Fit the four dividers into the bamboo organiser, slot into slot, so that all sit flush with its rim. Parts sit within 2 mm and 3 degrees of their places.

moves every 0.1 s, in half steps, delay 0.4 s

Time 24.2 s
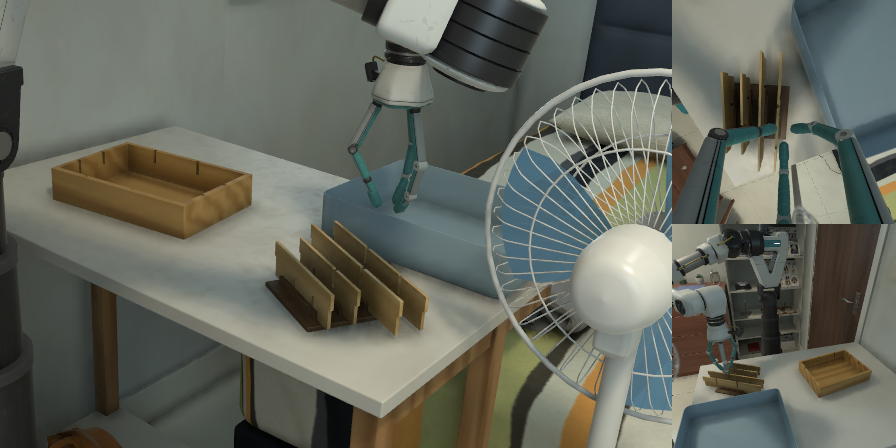C523 R526622554500600500599500511024t500481699i516509700m484509700e535543465

hold
hold
hold
R496498499
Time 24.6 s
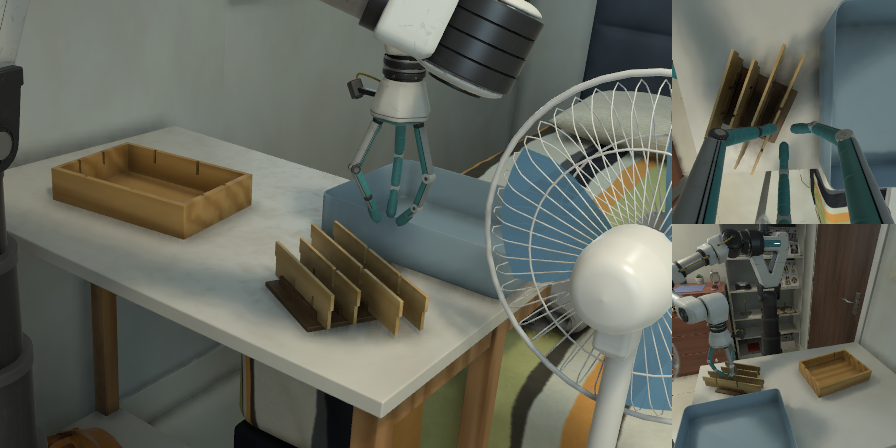C523 R527628555500600500591500541024t500481699i516509700m484509700e534544466

hold
hold
hold
hold
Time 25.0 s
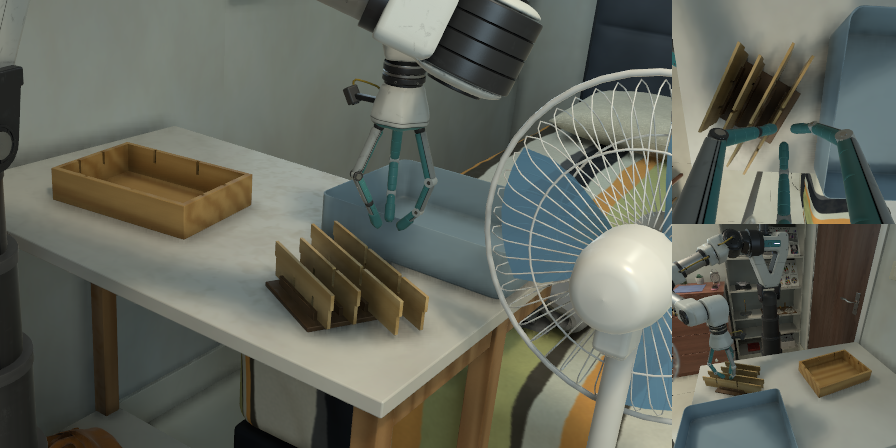C523 R526629555500600500589500546024t500481699i516509700m484509700e534544466

hold
R497496498
R496494499
hold
R496496499
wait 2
R495502497
R494510494
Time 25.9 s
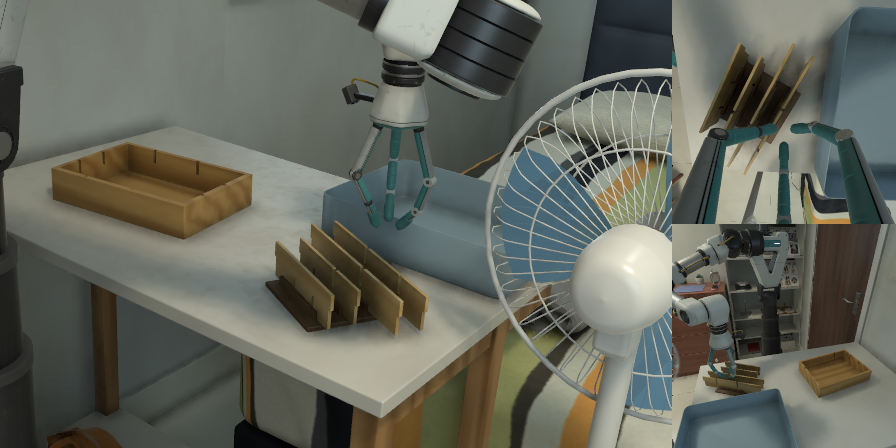C523 R526628555500600500589500546024t500481699i516509700m484509700e534544466

R491520492
R489528488
R487534487
R487538487
R489538488
R491538492
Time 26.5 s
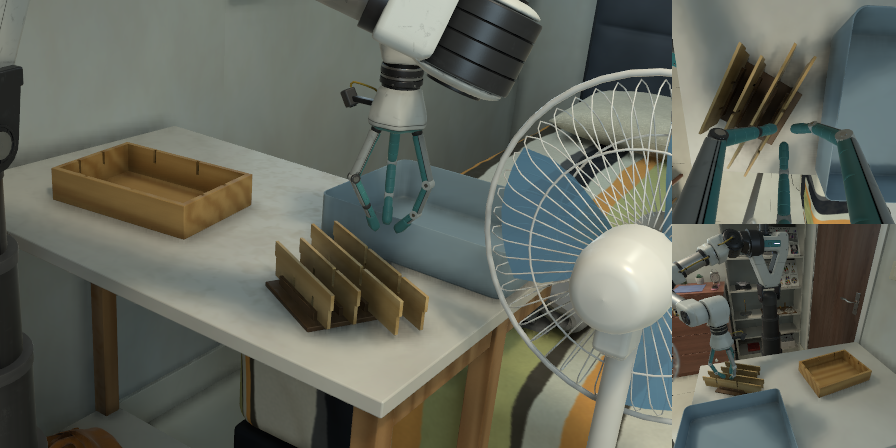C523 R526631554500600500589500546024t500481699i516509700m484509700e534545466

R493536496
R495534497
R497526498
R498518499
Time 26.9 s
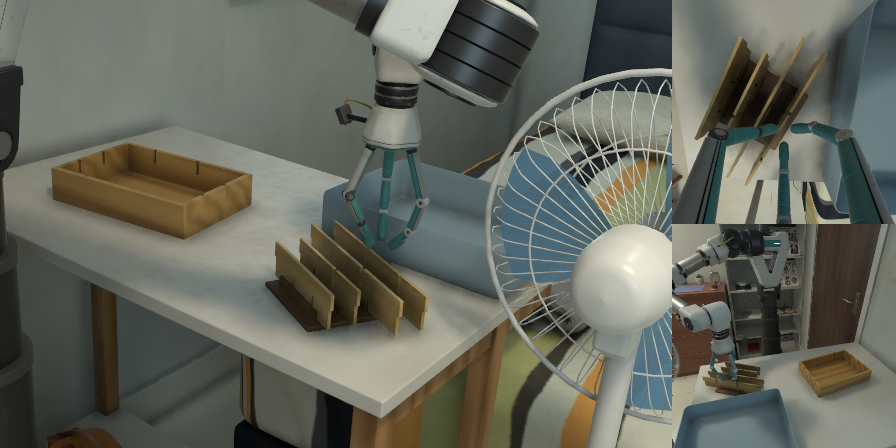C523 R524637552500600500589500546024t500481699i516509700m484509700e533547465

R498510499
hold
hold
hold
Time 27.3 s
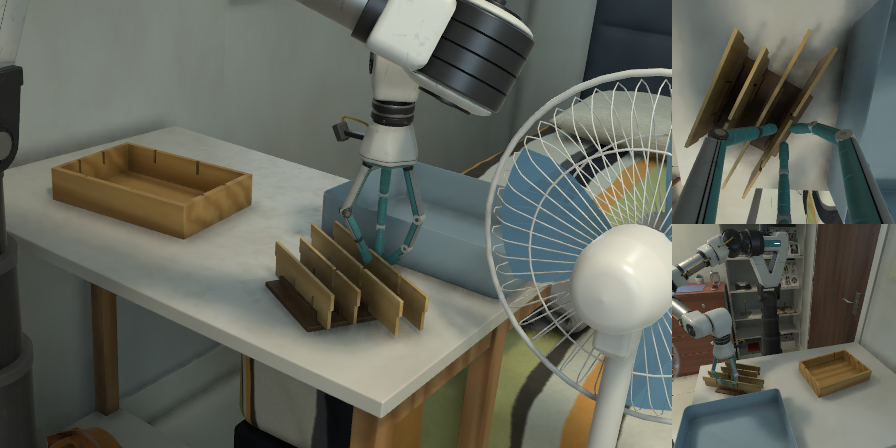C523 R524643552500600500589500546024t500481699i516509700m484509700e532548465

hold
Rt500505500i495498500m505498500
hold
Rt500505500i495497500m505497500
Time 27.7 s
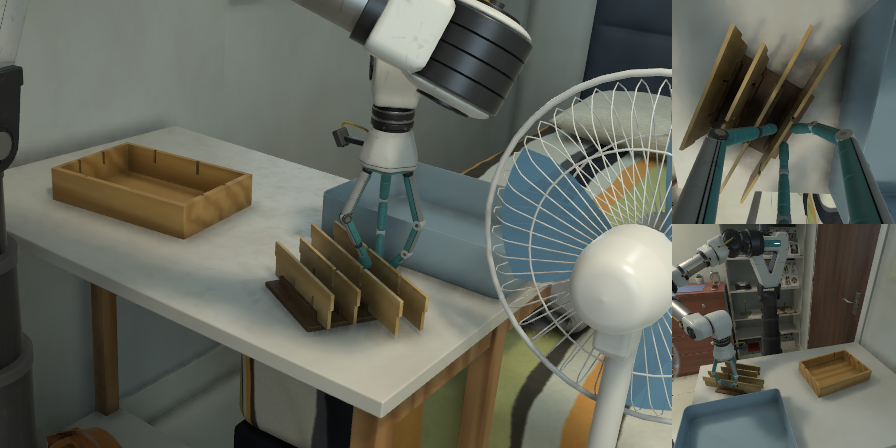C523 R524644552500600500589500546024t500481699i516509700m484509700e532549465

Rt500505500i496497500m504497500
Rt500505500i496497500m504497500
Rt500505500i495497500m505497500
Rt500500499i495497500m501499500
Rt500499500i495497500
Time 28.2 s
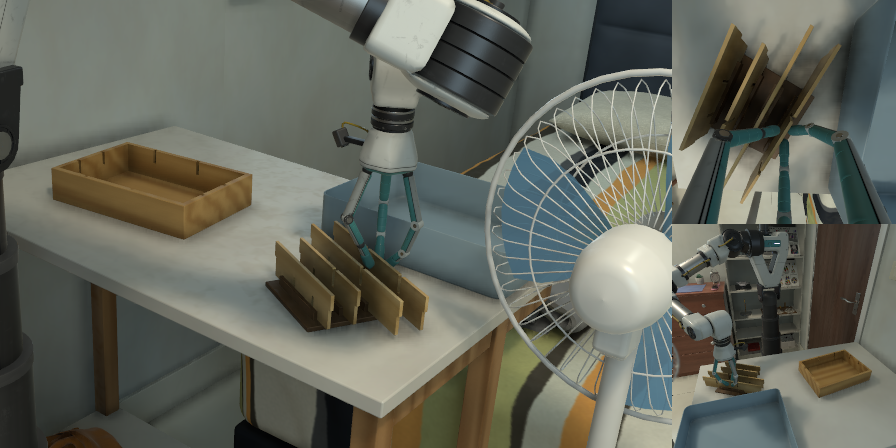C523 R524644552500600500589500546011t500488699i510506700m490506700e532549465

Rt500505499i496497498m505496498
Rt500513496i488492493m514491494
Rt500520492i480487488m523487489
Rt500521492i477485488m523486488
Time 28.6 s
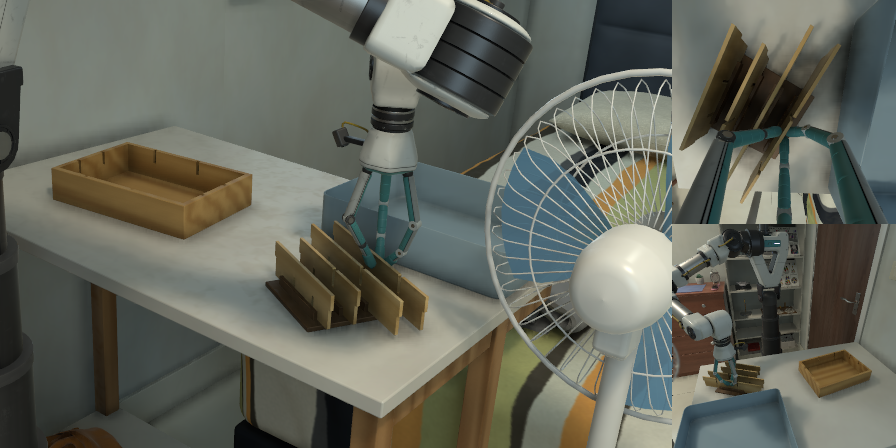C523 R524644552500600500589500546006t500488700i505504700m492505700e532549465

R496488499i478486488
R496470499t500519492
R497440501i479486489
R498404499
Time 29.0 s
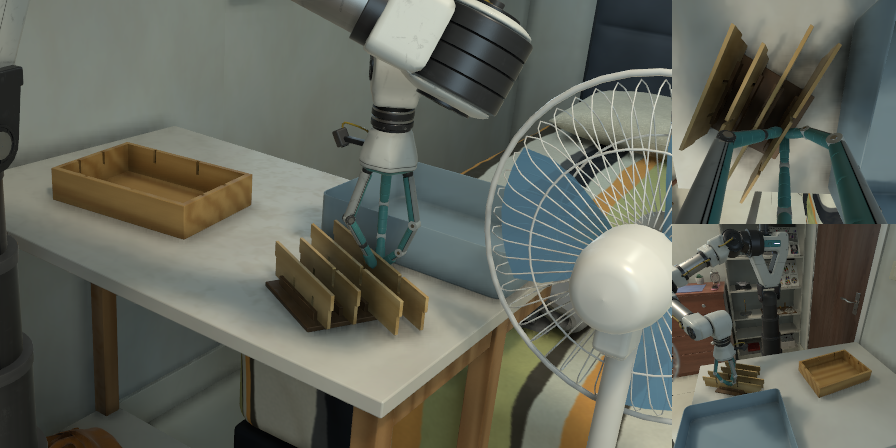C523 R524644552500600500589500546000t500491699i503504699m495504699e532549465

R486382507500510500500
R464376522500524500500i479486488
R431398543500544500500t500518493
R397436564499562502500
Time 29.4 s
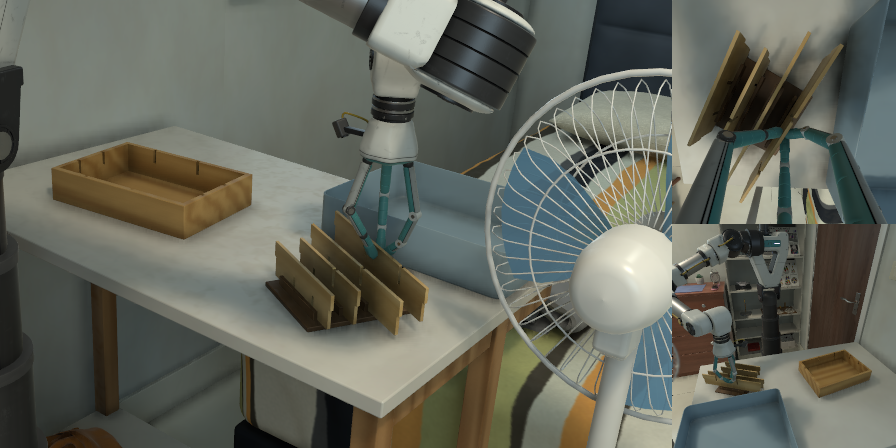C523 R524636552500600500589500546000t500492699i503504699m495504699e533546465

R377470577499574502500
R370488584498582499500
R371494582498586499500
R375496580500590500500
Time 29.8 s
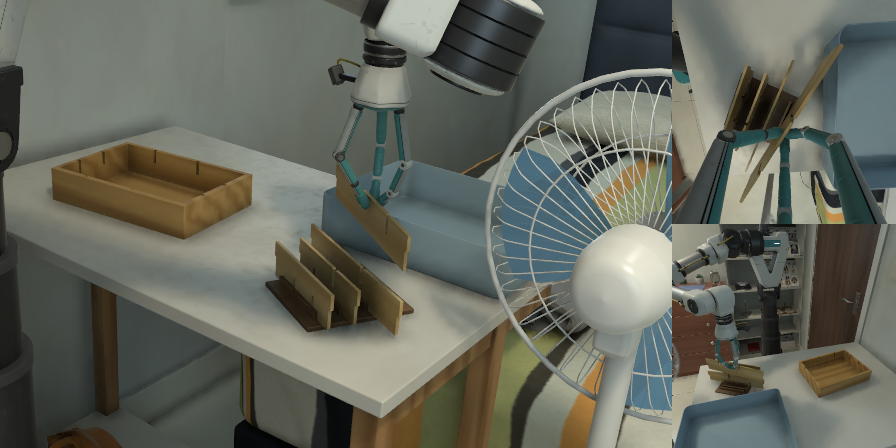C523 R515620557500600501596500527000t500492699i503504699m495504699e534545470

R378496575500590500500e455550607
R383498571500590500500e459528605
R386496570501590498500e467504608
R387496572501590498500e463498605
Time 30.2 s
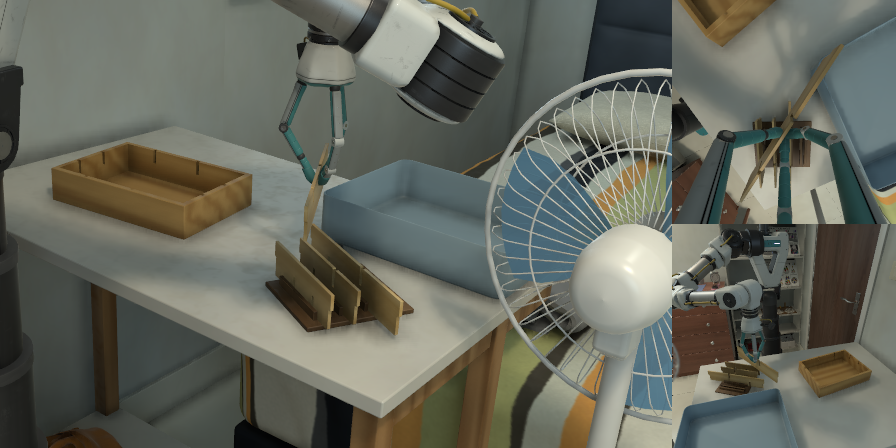C523 R495619571500600500598500481000t500492699i503504699m495504699e528558489

R389496570501590498500e461492606
R389496570500590500500e455490604
R387498572502590501500e447494602
R385500572502590501500e438494600
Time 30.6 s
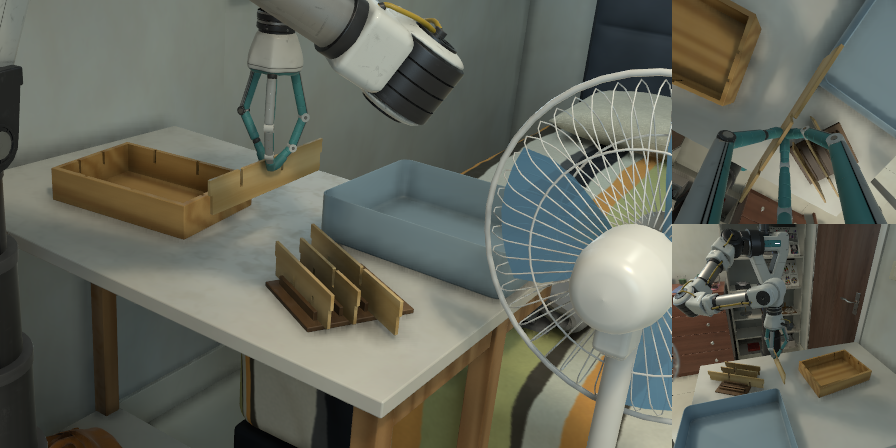C523 R476619582500600500577500436000t500492699i503504699m495504699e521562508

R384504574503590499500e427498598
R380508576501590498500e413506594
R376518578500590500500
R369528581500588500500
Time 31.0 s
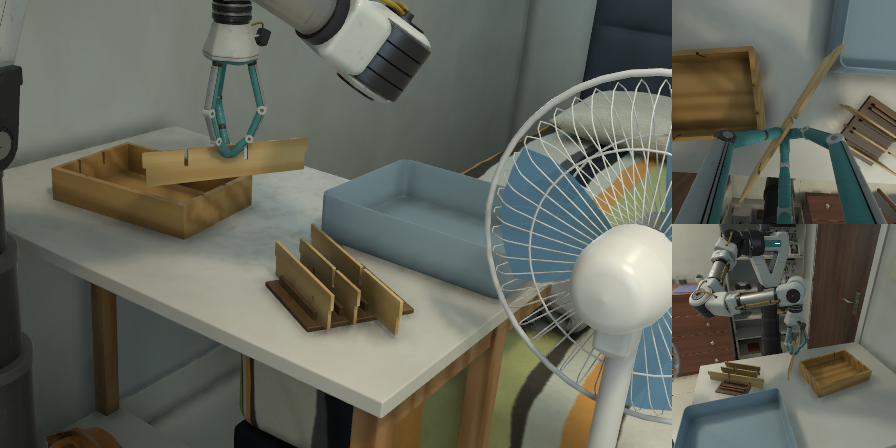C523 R459619594500600500537500407000t500492699i503504699m495504699e512561525

R374532577502578501500
R388534567503566499500
R412530552503550499500
R437524537503534499500
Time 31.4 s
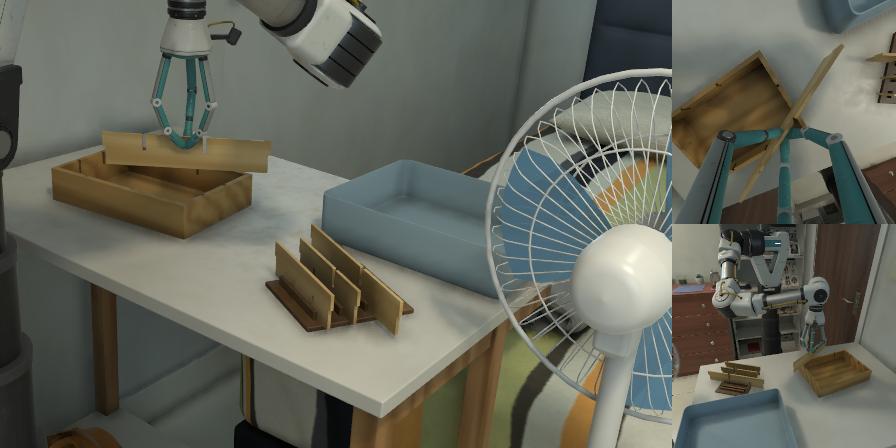C523 R439622607500600499487499401000t500492699i503504699m495504699e496563541

R460514524503520499500
hold
R491502503500504500500
hold
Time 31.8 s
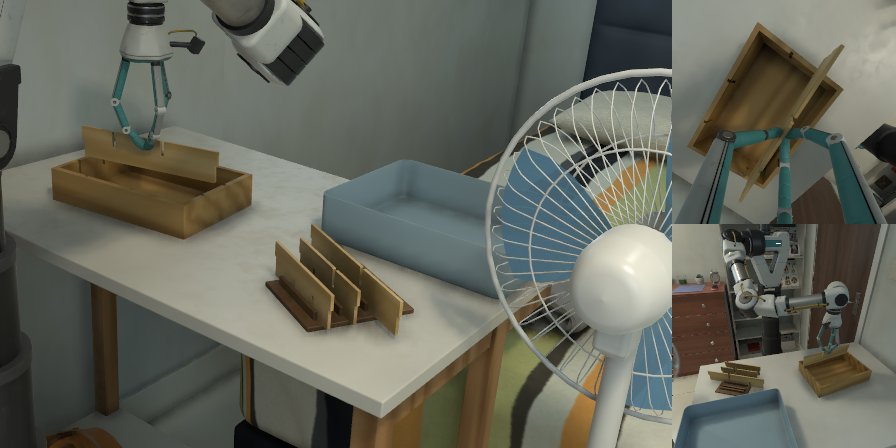C523 R423627617500600499457499410000t500492699i503504699m495504699e480565549

hold
hold
hold
hold
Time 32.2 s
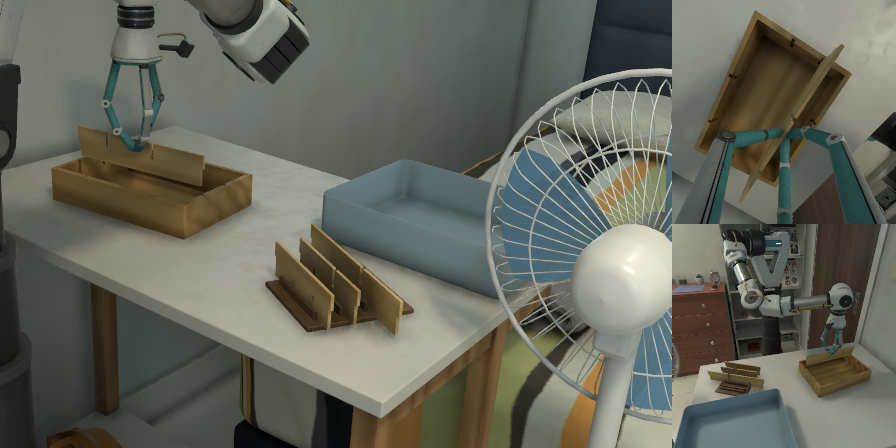C523 R421628619500600499453500412000t500492699i503504699m495504699e478565550

R497500498502498501500
R496506495
R496512492503496502500
R496520492503496502500
R497524493
R498528496
R498530499
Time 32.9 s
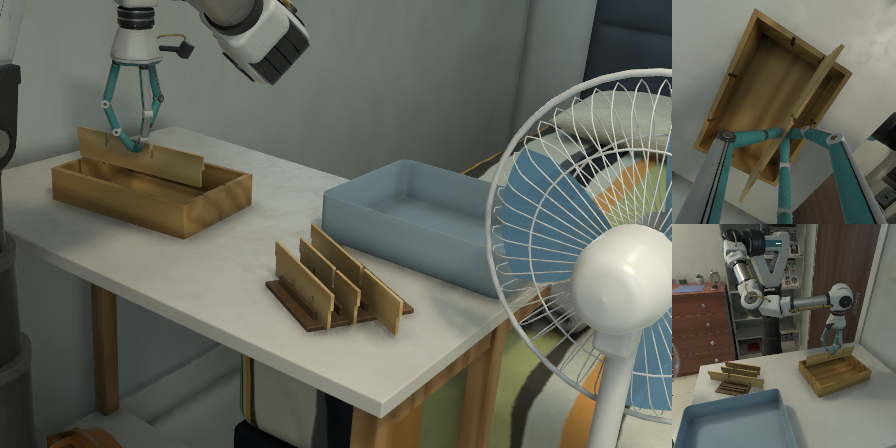C523 R421629618499600500454500411000t500492699i503504699m495504699e478566549

R498530499
R498528499
R498526499
R496520499
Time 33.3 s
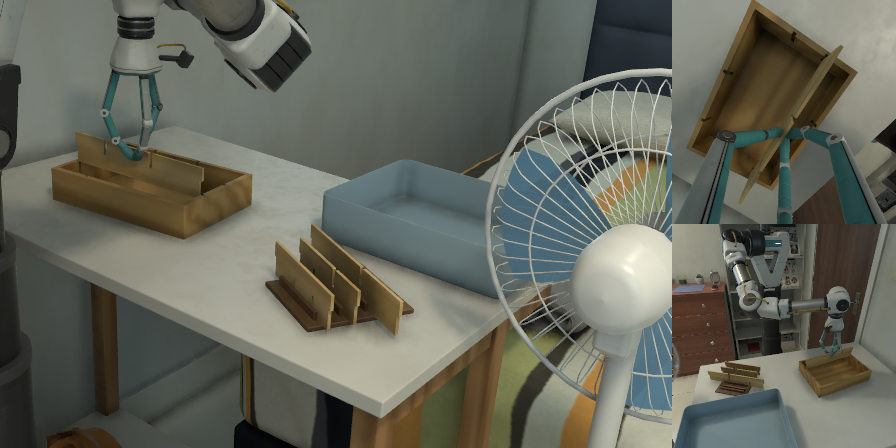C523 R421633618498600501455500411000t500492699i503504699m495504699e478568548

R496514499
hold
hold
hold
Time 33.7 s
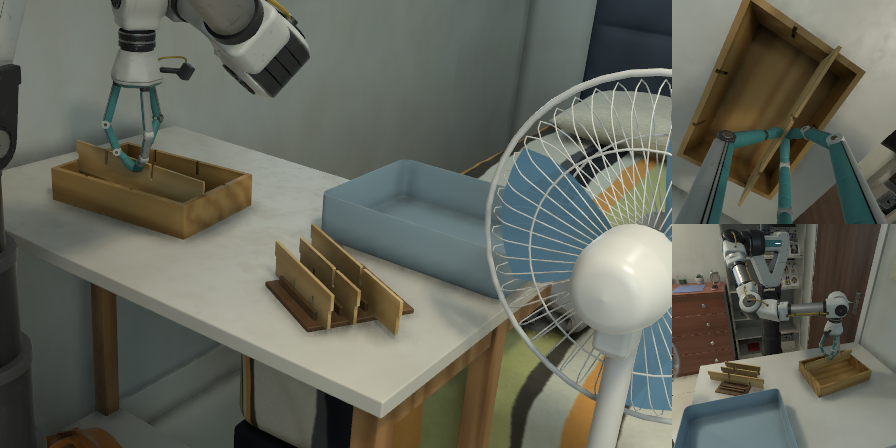C523 R421638617498600501455500411000t500492699i503504699m496504699e478569547

hold
hold
R497498501499500497500
R494496501
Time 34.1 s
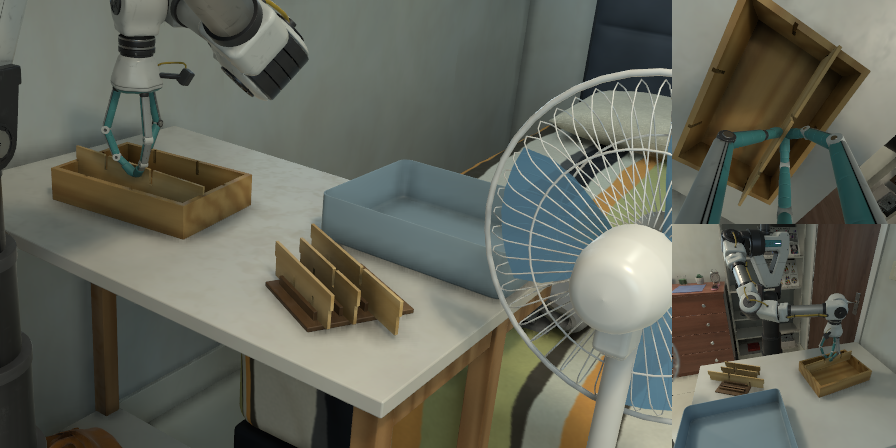C523 R421639617498600501455500411000t500492699i503504699m496504699e478570547

R494494501498500496500
R494490501497500493500
R494490501
R494492501496500495500
hold
R497500501
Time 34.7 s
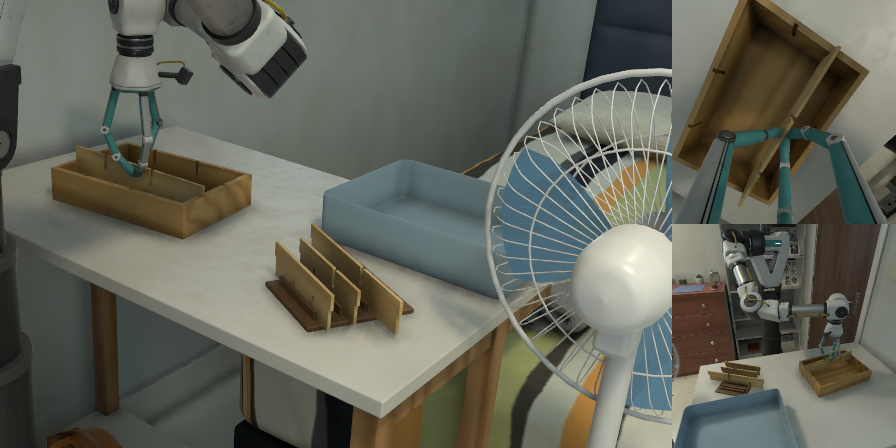C523 R421639618500600500455500411000t500492699i503504699m496504699e477569548

R498504499
R497506498
R497506498
hold
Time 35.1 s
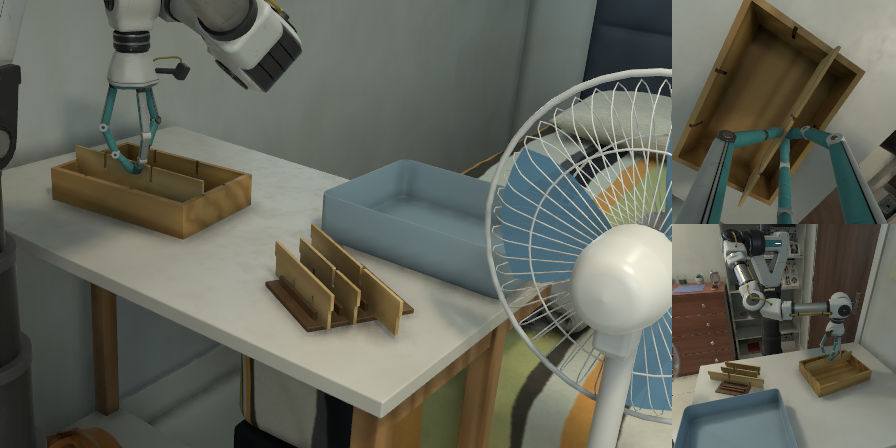C523 R421638618502600499455500411000t500492699i503504699m496504699e475568549

R497502501
hold
hold
hold
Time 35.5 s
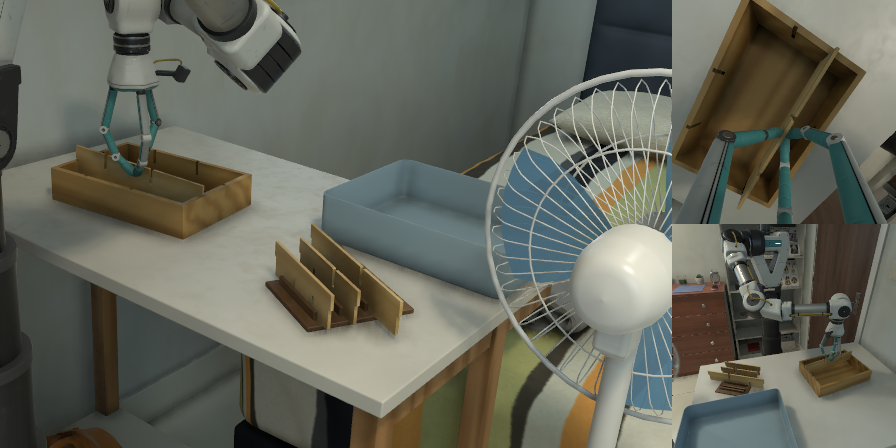C523 R421639618502600499455500411000t500492699i503504699m496504699e475568549

hold
R496498499501500498500
R496496499501500496500
R494494501499500494500
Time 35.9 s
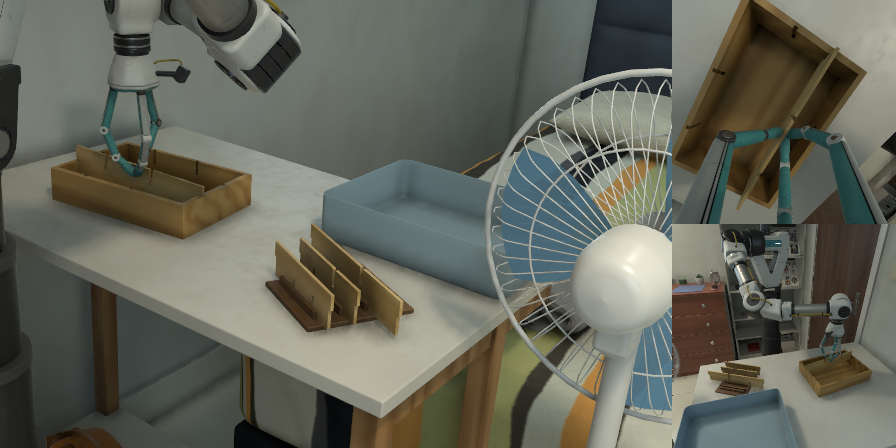C523 R421639618502600499455500411000t500492699i503504699m496504699e475568549

R494490501497500493500
R494490501497500493500
R494492501499500494500
Re491502503
R496500499
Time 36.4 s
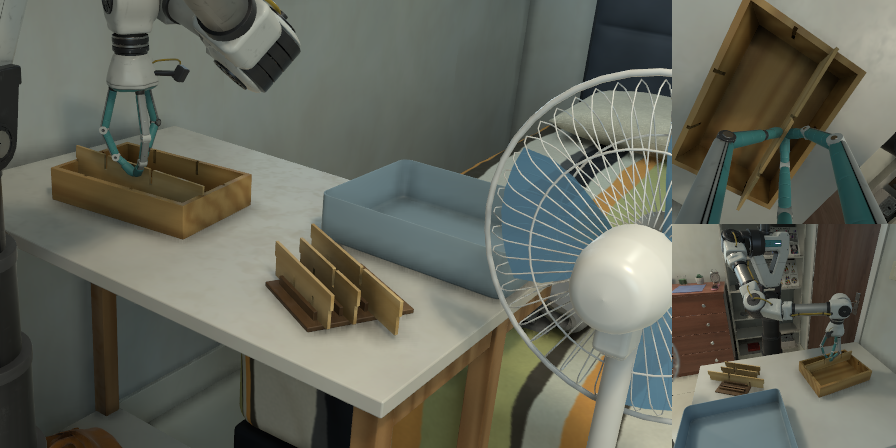C523 R421639618504600498455500411000t500492699i503504699m496504699e474567550

R497504498
R497506498
R498508499
R498508499
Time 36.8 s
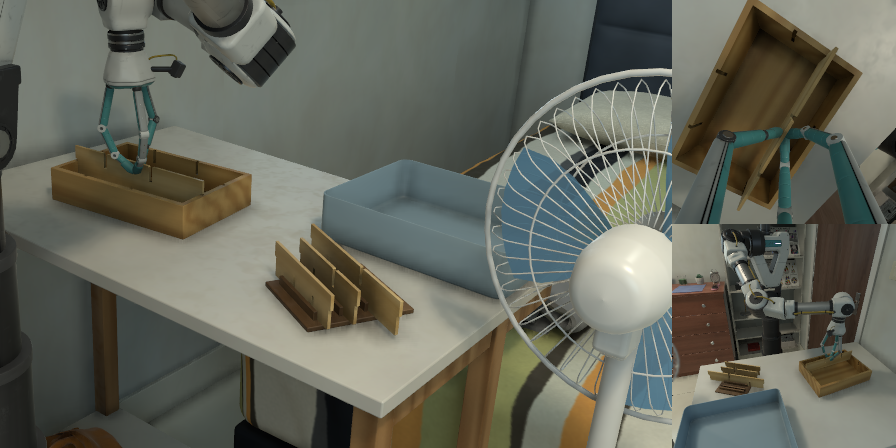C523 R420638618507600498455501411000t500492699i503504699m496504699e473567551

hold
hold
Rt500519493
hold
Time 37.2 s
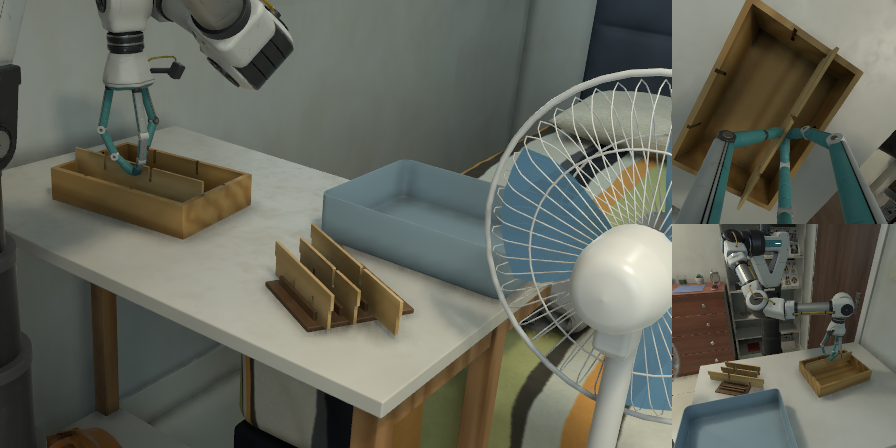C523 R420639618507600498455501411000t500492699i504504699m496504699e472568550

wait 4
R498500499
hold
hold
R498490499
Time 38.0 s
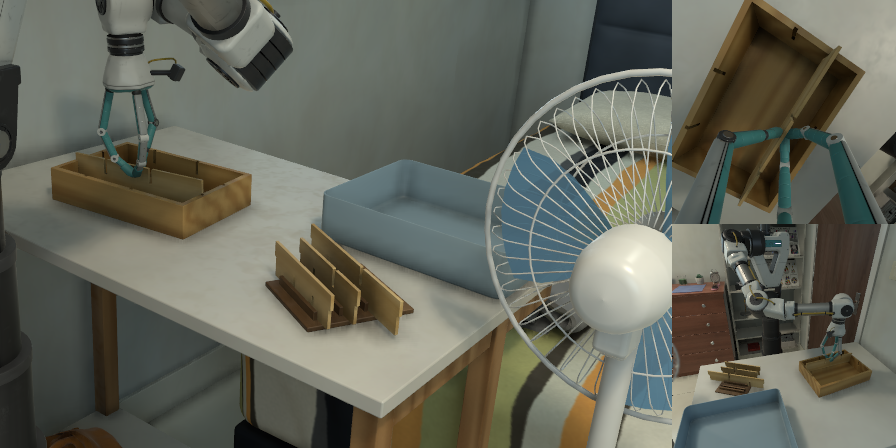C523 R420640618507600498455501411000t500492699i503504699m496504699e472568550

R498480499
R498466499
R498454499e511476512
R498450499e517466518
R498452499e515466517
R497462498
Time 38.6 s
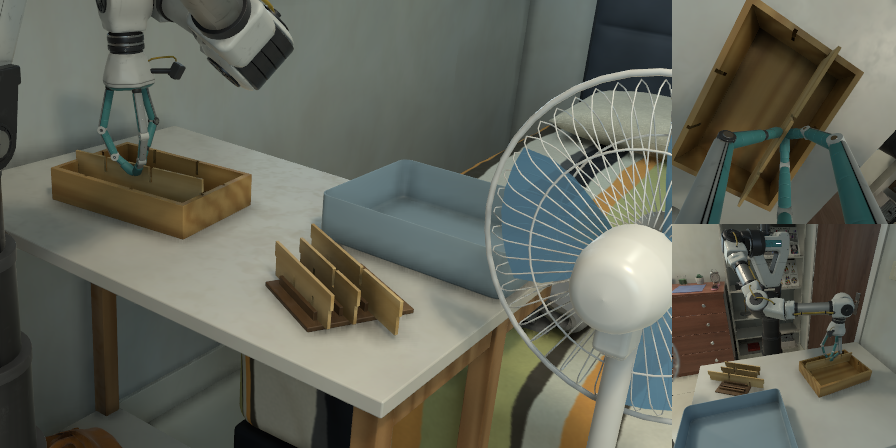C523 R420638618507600498455501411000t500492699i503504699m496504699e473567551

R497470498
hold
hold
hold
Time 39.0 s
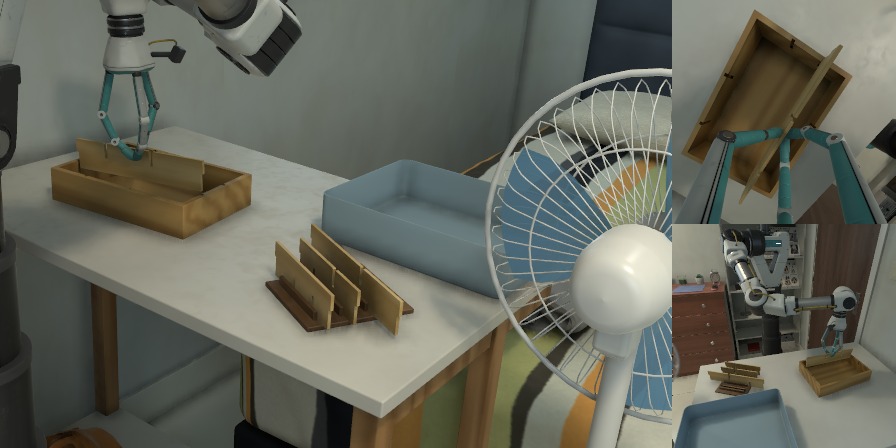C523 R421630618507600498455501411000t500492699i503504699m496504699e475563553

hold
hold
hold
hold
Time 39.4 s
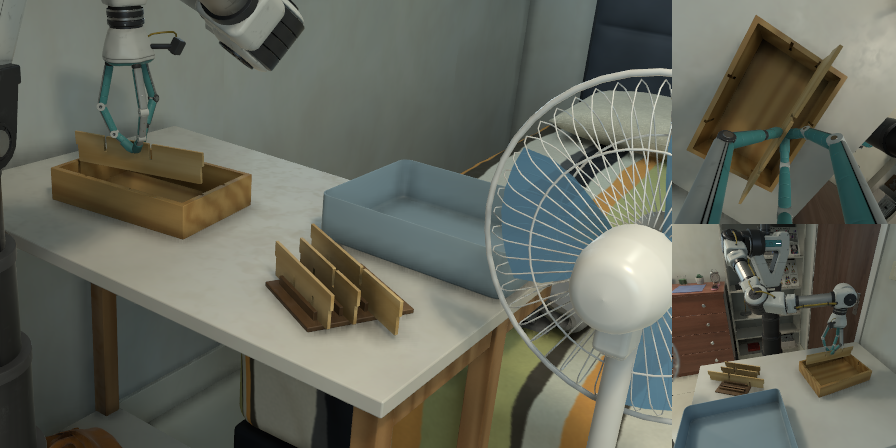C523 R421628618507600498455501411000t500492699i503504699m496504699e476562553

R498500499502500501500
R498504499502500504500
R499508497504500508500
R502512497508500510500
R502518497506500509500
R499526497
R497532498
R497534501
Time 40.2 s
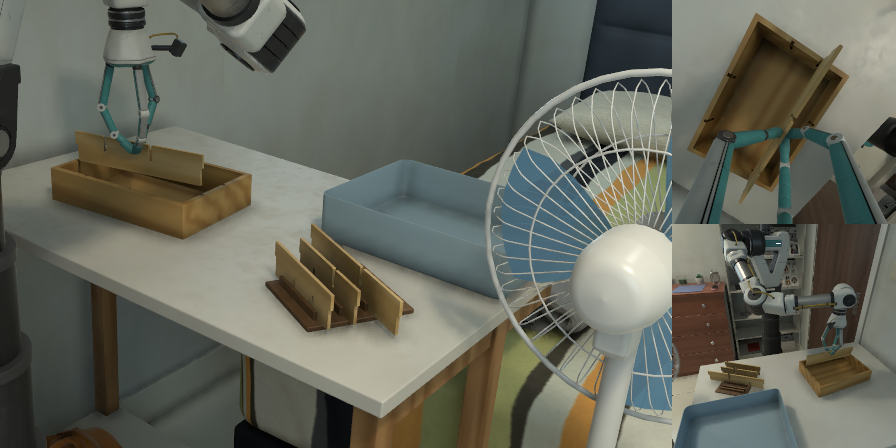C523 R420629618504600499455501411000t500492699i503504699m496504699e478563551

R498532499
R498528499
R497522498
R497516498
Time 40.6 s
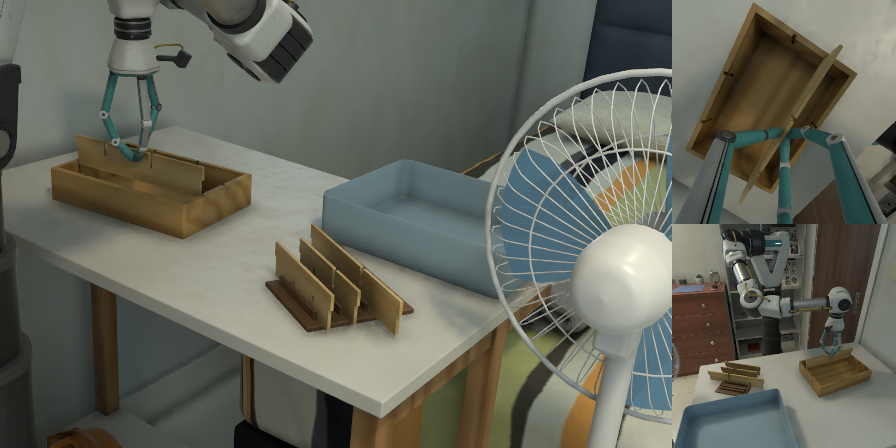C523 R421634618501600501455501411000t500492699i503504699m496504699e478566549

hold
hold
R498500499
hold
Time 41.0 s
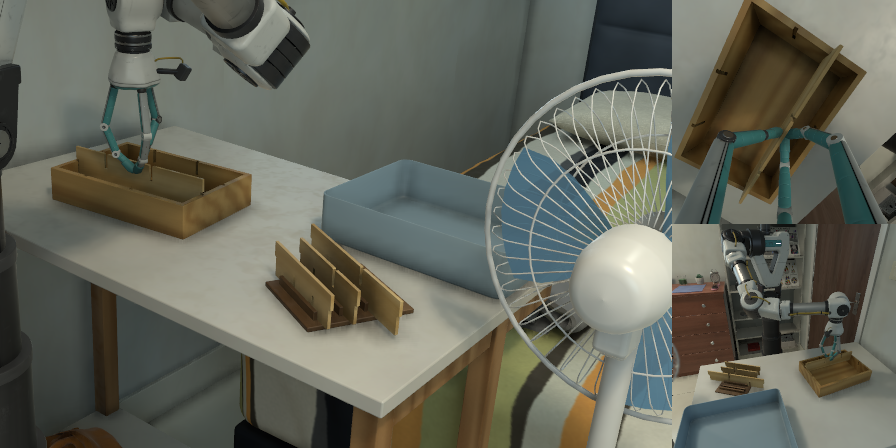C523 R421639618501600501455501411000t500492699i503504698m496504699e478567549

hold
R498496499502500501500
R498494499502500504500
R499490497503500507500
R501490498504500508500
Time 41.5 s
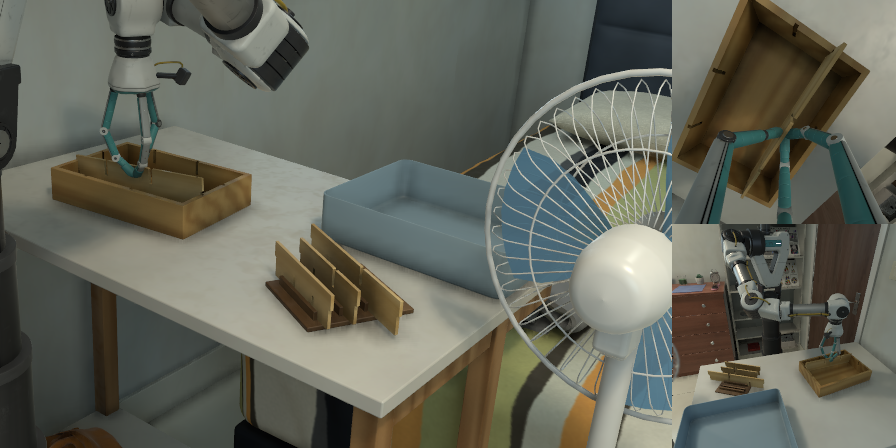C523 R421640618501600501455502411000t500492699i503504698m496504699e478567549

R499490497
R498492499504500505500
R498496499
R498502499
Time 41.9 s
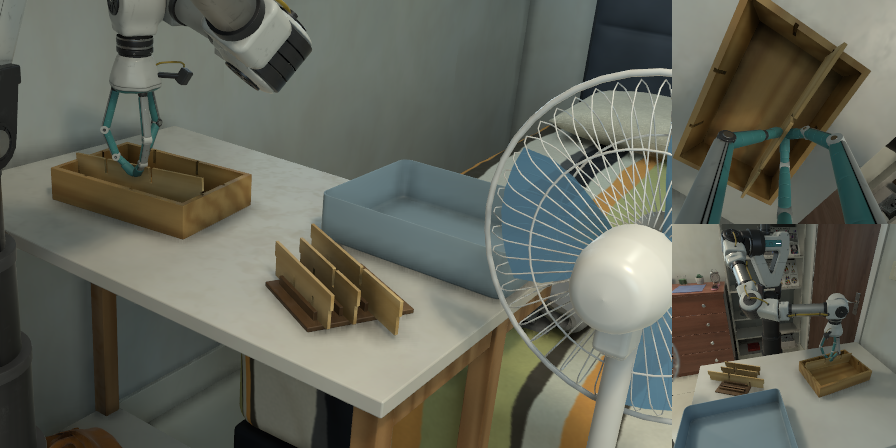C523 R421639618498600503455501411000t500492699i503504698m496504699e480568547

R498504499
R498506499
R498506499
hold
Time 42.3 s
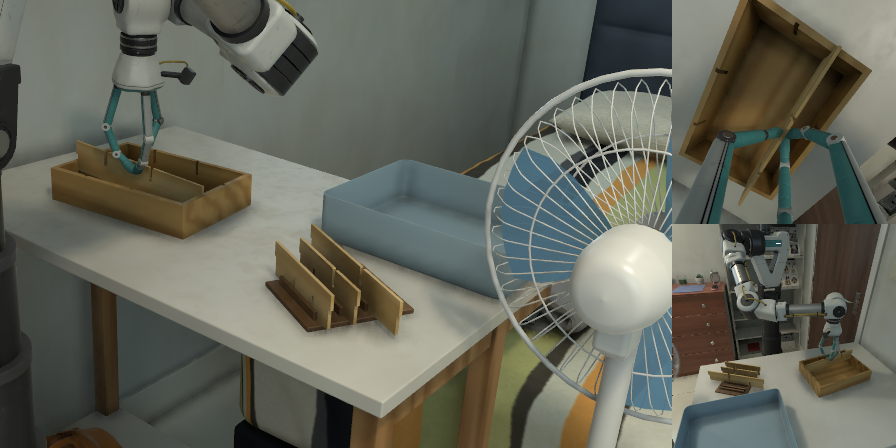C523 R421638618496600504455502411000t500492699i503504698m496504699e481568546

R497502498
hold
hold
hold
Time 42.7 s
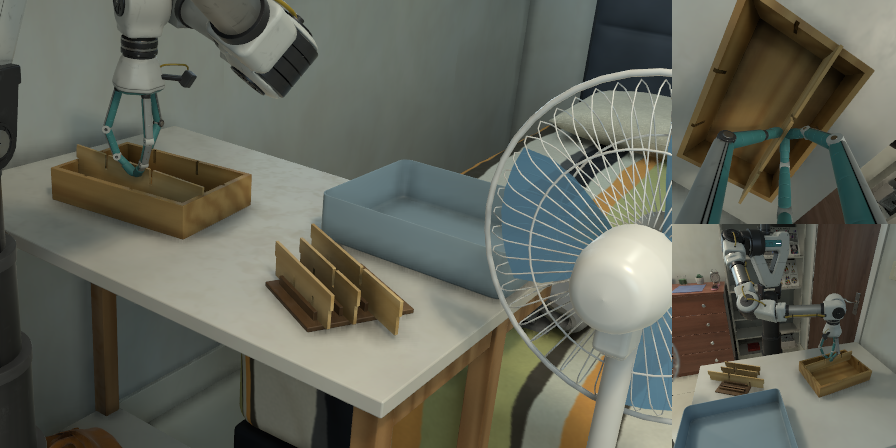C523 R421639618496600504455502411000t500492699i503504698m496504699e481569546

hold
R497496501498500499500
R497494501498500496500
R497492501496500495500
R496492499496500492500
R494490501496500492500
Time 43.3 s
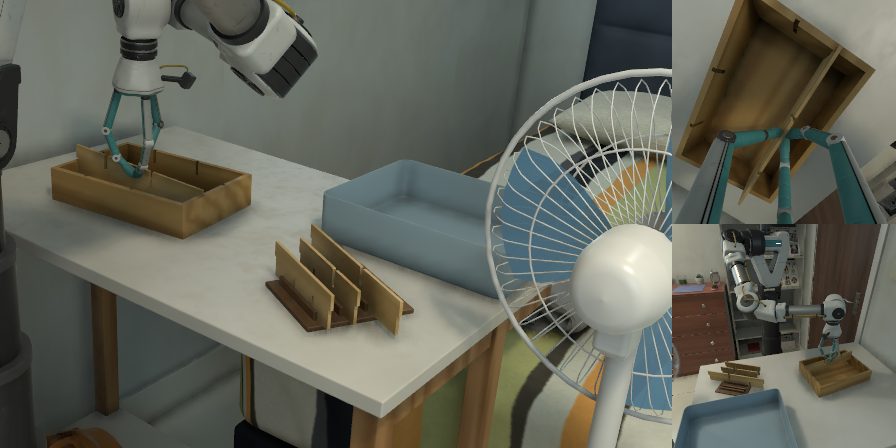C523 R421640618496600504455502411000t500492699i503504698m496504699e481569546

R493490500496500492500
R494492501497500493500
hold
hold
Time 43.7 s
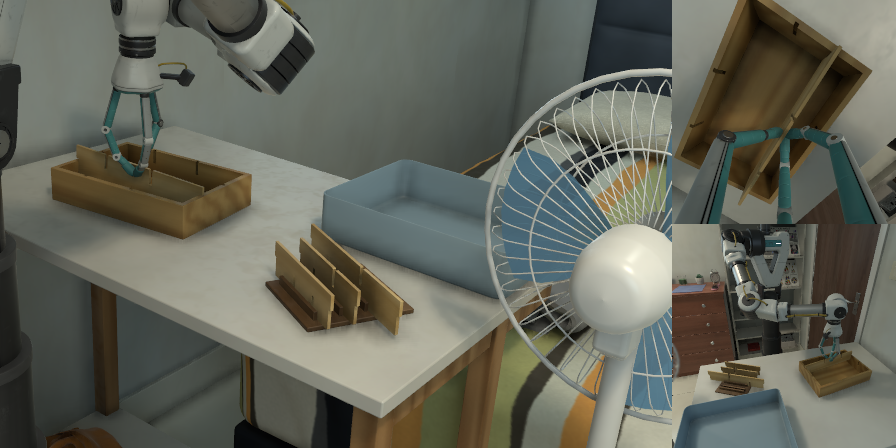C523 R421639618499600502455501411000t500492699i503504698m496504699e479567548

R497500498
R497504498
R497506498
R497506498
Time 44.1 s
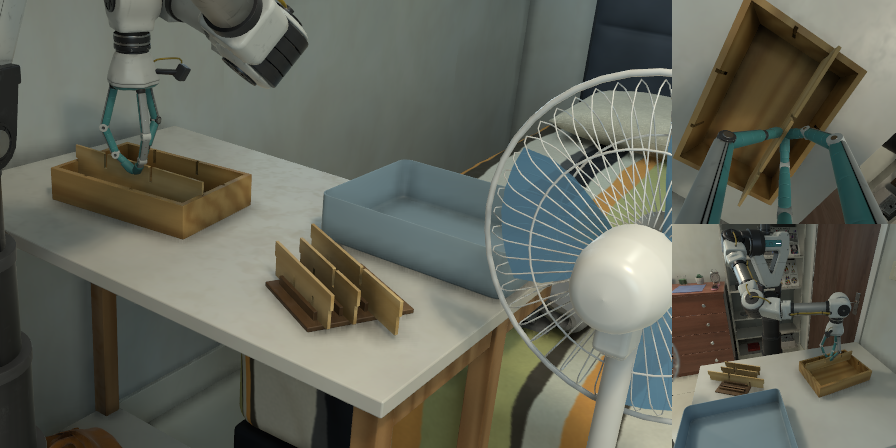C523 R420638618502600500455501411000t500492699i503504698m496504699e477566549

R497504501
R497502501
hold
hold
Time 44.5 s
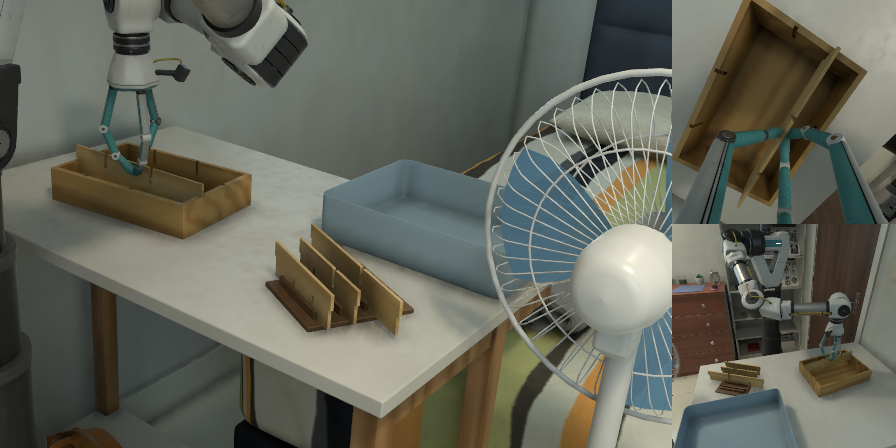C523 R421639618502600500455501411000t500492699i503504698m496504699e477567549

hold
hold
R497490498
R497480498
